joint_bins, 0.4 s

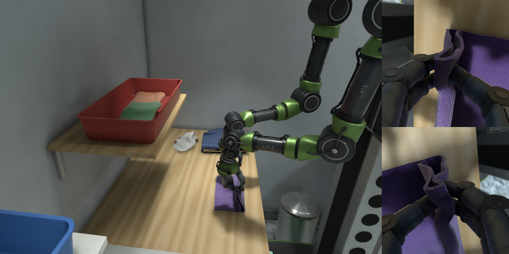R joints -19 -2 84 -10 -69 -153, 396 -115 99, -40 0 -91, -91 12 40, 0, tips 0 -11 145, 12 3 147, -12 6 148. L joints -24 0 82 -8 -68 -153, 395 73 100, -41 1 -91, 91 2 -41, 0, tips 0 7 146, 12 -7 147, -12 -7 148. Torso joints 810. Base. Camera 469 963 806, 13 -89 -43, -99 -14 0

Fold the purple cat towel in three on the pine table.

135 150 94 134 130 120 0 128 128 128 128 128 128 128 128 128 135 151 93 134 130 120 0 128 128 128 128 128 128 128 128 128 128 128 128 128
